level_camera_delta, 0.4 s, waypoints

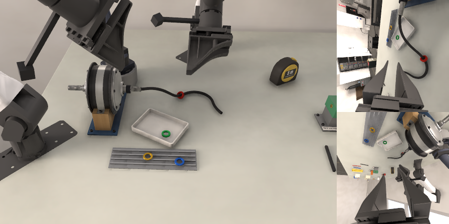R -99 286 479, 58 73 36, -61 10 78, 42. L 51 388 620, -8 55 -83, 2 84 55, 24. Camera 491, 0 65 76, 100 0 0

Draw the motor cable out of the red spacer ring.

R500500500 L491496503501531470506
